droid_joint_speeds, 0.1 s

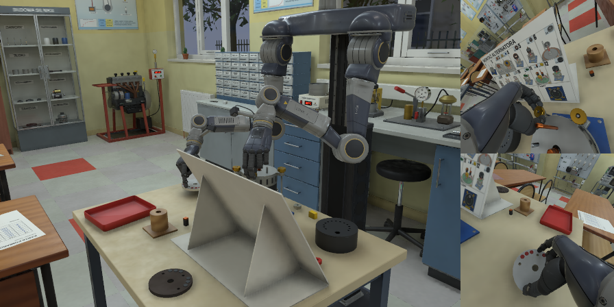R joints -7 10 35 84 34 -76 -35, 473 -226 866, -7 38 -92, 98 18 0, 54, tips 15 1 125, 16 93 126, 7 45 63, -10 43 56, -22 41 51. L joints 6 21 -41 103 -21 -104 61, 462 108 983, -1 0 -100, -84 -55 1, 16, tips 16 -32 124, 23 -63 125, 6 -63 125, -10 -40 64, -21 -39 58. Torso joints 699. Base. Camera 1138 953 1360, -55 -79 -28, -81 58 -3

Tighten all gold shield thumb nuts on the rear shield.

[0.00, 0.00, 0.00, 0.00, 0.00, 0.00, 0.00, 0.60, 0.000, 0.000, 0.000, 0.000, 0.000, 0.000, 0.000, 0.000, 0.000, 0.000, 0.000, 0.000, 0.000, 0.000, 0.000, 0.47, -0.33, -0.05, 0.35, 0.35, 0.68, -1.19, 1.00, -0.010, 0.033, 0.025, 0.004, -0.013, 0.006, 0.004, -0.013, 0.007, 0.000, 0.000, -0.019, 0.003, -0.010, -0.018, 0.000, 0.000, 0.000, 0.00]
